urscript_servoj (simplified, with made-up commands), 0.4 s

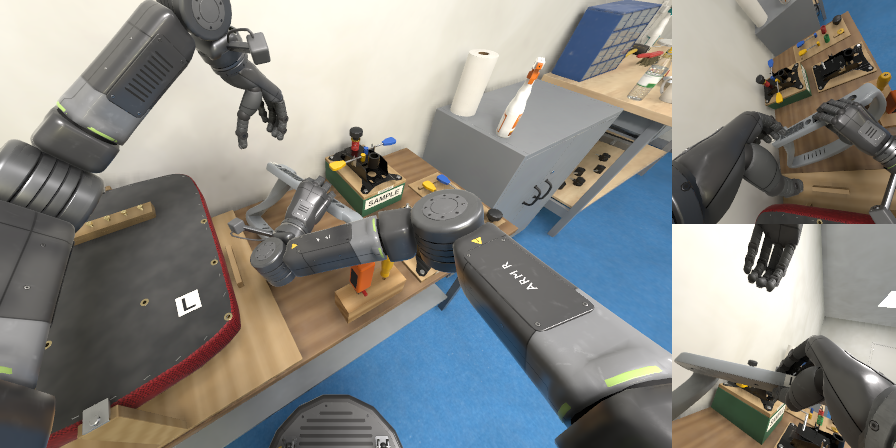R joints 76 -7 -112 78 -6 -110 130, 561 60 289, 84 -12 -52, 43 -42 80, 15, tips 13 27 125, 20 56 125, 4 58 124, -12 59 122, -27 59 110. L joints 88 27 -57 78 72 -98 5, 553 150 440, -14 20 -97, -78 58 23, 74, tips 15 -2 124, 21 -91 125, 4 -92 125, -12 -93 122, -28 -94 108. Torso joints 368. Base. Head 0 48. Camera 75 2 718, 66 0 -75, 0 -100 0
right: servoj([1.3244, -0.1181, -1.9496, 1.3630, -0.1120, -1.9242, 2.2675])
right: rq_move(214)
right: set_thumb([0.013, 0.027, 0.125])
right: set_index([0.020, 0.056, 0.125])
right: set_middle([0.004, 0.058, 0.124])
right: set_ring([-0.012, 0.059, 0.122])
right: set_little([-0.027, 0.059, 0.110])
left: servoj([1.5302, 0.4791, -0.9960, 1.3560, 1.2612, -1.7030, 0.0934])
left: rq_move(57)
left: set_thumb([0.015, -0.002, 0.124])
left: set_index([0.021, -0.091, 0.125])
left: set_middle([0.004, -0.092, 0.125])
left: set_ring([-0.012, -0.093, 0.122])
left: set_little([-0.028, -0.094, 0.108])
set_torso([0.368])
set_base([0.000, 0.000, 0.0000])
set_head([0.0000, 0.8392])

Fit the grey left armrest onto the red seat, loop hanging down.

right: servoj([1.3166, -0.0998, -1.9758, 1.4568, -0.3792, -1.9776, 2.1623])
right: rq_move(254)
right: set_thumb([0.021, 0.062, 0.110])
right: set_index([0.020, 0.045, 0.120])
right: set_middle([0.004, 0.053, 0.122])
right: set_ring([-0.012, 0.054, 0.120])
right: set_little([-0.028, 0.054, 0.109])
left: servoj([1.5660, 0.3665, -1.0593, 1.1888, 1.1671, -1.6859, 0.1619])
left: set_index([0.021, -0.092, 0.125])
left: set_ring([-0.012, -0.092, 0.122])
